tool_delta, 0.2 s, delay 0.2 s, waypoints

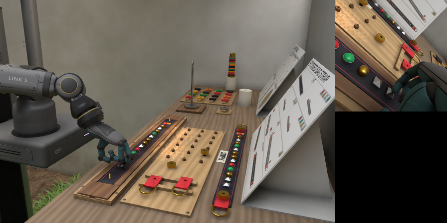R -127 339 673, 2 100 -1, 90 -2 -43, 15, tips 14 19 90, 15 58 88, 5 37 62. Base. Camera 1140, 0 28 96, 100 -1 0

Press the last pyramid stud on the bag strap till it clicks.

R500505495502500499512t499494500i497513507m500500500 B500500500
